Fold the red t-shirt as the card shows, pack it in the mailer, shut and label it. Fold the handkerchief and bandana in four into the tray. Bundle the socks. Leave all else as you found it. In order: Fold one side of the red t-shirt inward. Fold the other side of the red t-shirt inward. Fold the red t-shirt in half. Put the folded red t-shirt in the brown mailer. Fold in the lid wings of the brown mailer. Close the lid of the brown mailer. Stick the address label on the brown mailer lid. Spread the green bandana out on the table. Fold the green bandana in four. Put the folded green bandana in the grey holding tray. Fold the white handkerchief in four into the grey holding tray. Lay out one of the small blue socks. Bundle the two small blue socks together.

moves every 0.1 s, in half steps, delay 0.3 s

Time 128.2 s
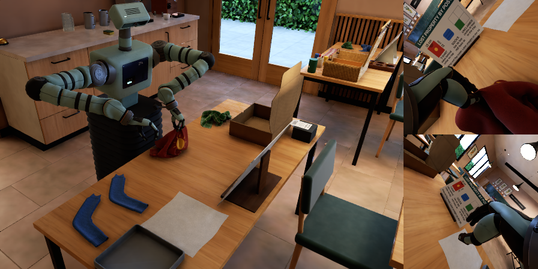C530 R450675547533594497594467492029t513519605i518560606m504560605e342622549 L477710619494600506417492556001t513473604i518459605m503460605e510631675

L535542485500500503500
L532542485501500504500
L532542485
L531540486500500503500
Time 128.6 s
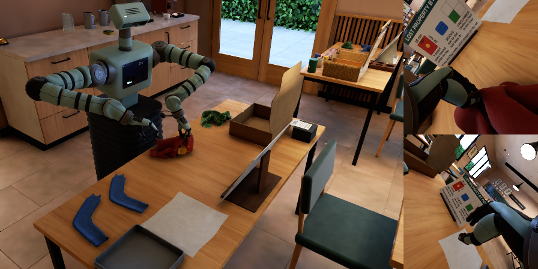C530 R450675548533594497594467492029t513519605i518560606m504560605e342622549 L485720615491599507418488556001t513473604i518459605m503460605e511639678

L528534489
L520524493
L514516495500500500500
L506508498
